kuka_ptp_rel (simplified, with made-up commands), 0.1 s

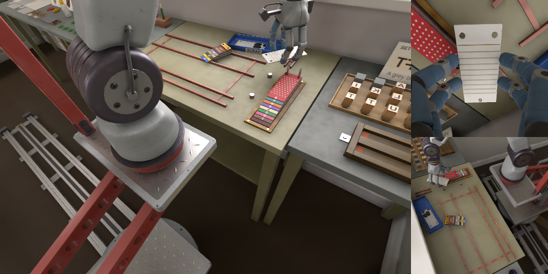R joints 15 26 117 0 36 -64, 767 -125 870, 1 0 -100, 65 76 0, 52, tips 19 -34 147, 18 34 147, -18 34 146, -18 -34 147. Torso joints 354. Base. Camera 174 -321 1225, 43 44 -78, 60 -79 -11

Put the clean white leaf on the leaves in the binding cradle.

PTP_REL {A1 1.47, A2 -0.51, A3 0.54, A4 -0.14, A5 0.01, A6 9.81}
GRIP(36.9)
